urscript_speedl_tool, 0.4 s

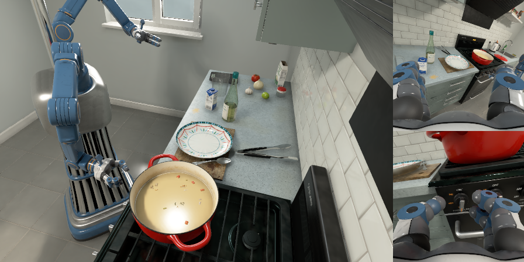R -291 804 710, 95 9 -28, -30 18 -94, 40, tips 0 -32 116, 15 30 117, -16 30 117. L -261 444 1433, 65 7 -76, -70 -33 -63, 115, tips 0 72 116, 15 -71 117, -15 -71 117. Camera 1720, 3 61 79, 100 -5 0

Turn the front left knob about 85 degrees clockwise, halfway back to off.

speedl(in_tool([-0.117, 0.020, 0.002, 0.09, 0.19, -0.02]), a=5) # right
rq_move(166) # right
set_thumb([0.000, 0.000, 0.000]) # right
set_index([0.000, 0.000, 0.000]) # right
set_middle([0.000, 0.000, 0.000]) # right
speedl(in_tool([0.000, 0.000, 0.000, 0.00, 0.00, 0.00]), a=5) # left
rq_move(0) # left
set_thumb([0.000, 0.000, 0.000]) # left
set_index([0.000, 0.000, 0.000]) # left
set_middle([0.000, 0.000, 0.000]) # left
